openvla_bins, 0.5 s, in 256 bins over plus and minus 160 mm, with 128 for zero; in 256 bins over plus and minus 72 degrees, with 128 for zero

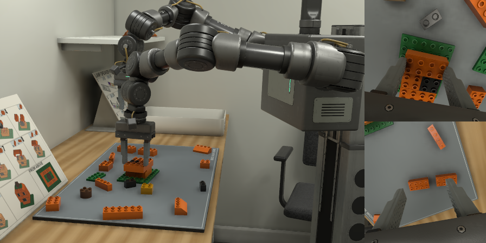R -178 -52 1555, -3 98 20, -94 -9 32, 61. L -142 119 1354, -2 98 20, -97 -7 23, 57. Base. Camera 1242, 2 -98 -20

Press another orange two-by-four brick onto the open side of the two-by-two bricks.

128 128 128 128 128 128 142 128 141 130 128 128 128 108 128 128 128
